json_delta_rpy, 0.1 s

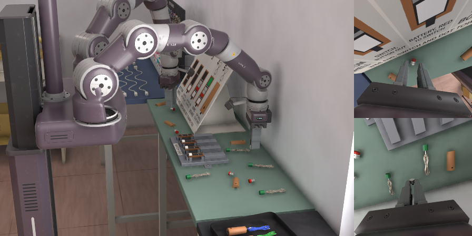R 565 -70 47, 0 0 -100, 13 99 0, 11. L 374 414 33, 4 0 -100, -57 -82 -2, 26. Base. Camera 34 -1517 722, 17 92 -36, 98 -18 0

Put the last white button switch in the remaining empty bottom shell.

{"right": {"position": {"x": -11.2, "y": 7.7, "z": 3.9}, "rotation": {"roll": 0.1, "pitch": 0.0, "yaw": 10.0}, "grip": 0.09}}
